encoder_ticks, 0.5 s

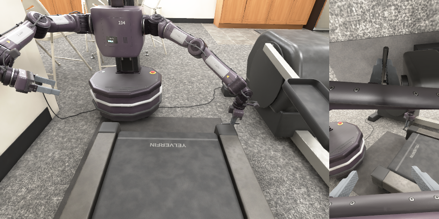R joints 100 19 -136 32 -14 107 -134, 606 -159 487, -45 73 -52, 82 56 8, 110. L joints 69 52 -135 20 -50 50 -23, 392 678 159, -6 -6 -100, 98 -21 -5, 8. Torso joints 121. Camera 1282 281 844, -83 0 -56, -1 100 1
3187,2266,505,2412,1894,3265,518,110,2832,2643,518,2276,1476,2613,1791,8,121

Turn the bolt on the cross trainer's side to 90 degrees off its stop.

3187,2266,505,2413,1894,3265,518,110,2811,2605,459,2221,1530,2682,1846,0,121
